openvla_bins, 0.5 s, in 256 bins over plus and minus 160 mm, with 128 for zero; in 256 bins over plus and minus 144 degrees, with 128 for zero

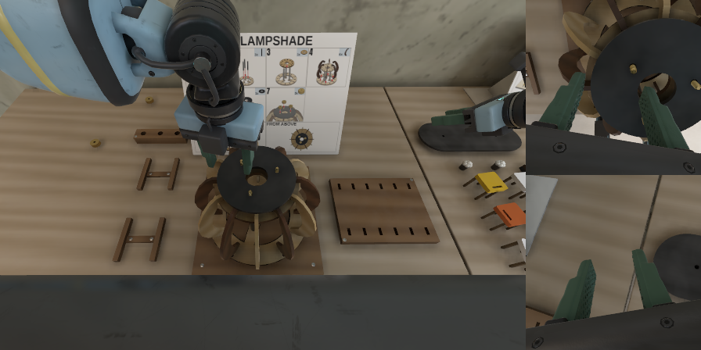R 434 -137 551, -30 -12 95, 90 -37 24, 38. L -59 -21 405, -1 55 83, 97 19 -12, 56. Base. Head 0 57. Camera 532, 0 -54 -84

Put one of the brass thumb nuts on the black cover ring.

128 128 128 128 128 128 88 42 124 109 128 108 97 97 128 128 128 128 128
